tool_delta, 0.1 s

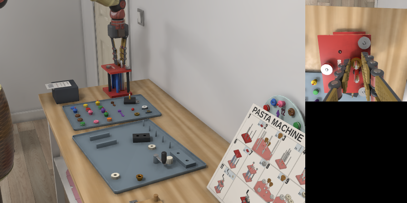R -173 580 2011, -1 100 0, 90 0 44, 21. Base. Camera 745, 0 37 93, 100 1 0

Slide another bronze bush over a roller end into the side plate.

R500500506500500500497 B500500500
